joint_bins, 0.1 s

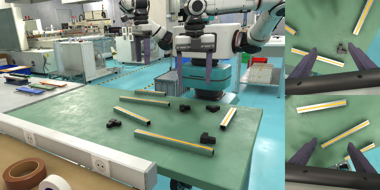R joints 146 33 -123 104 -46 84 -97, 395 -158 248, 0 0 -100, -47 -88 0, 88. L joints 127 28 -115 86 -57 88 -97, 486 151 205, -1 0 -100, -55 83 1, 88. Torso joints 331. Base. Camera 1220 502 425, -73 -60 -31, -62 78 -5

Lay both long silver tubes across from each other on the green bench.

121 136 126 143 115 119 160 103 119 119 122 113 128 120 149 98 128 128 128 128
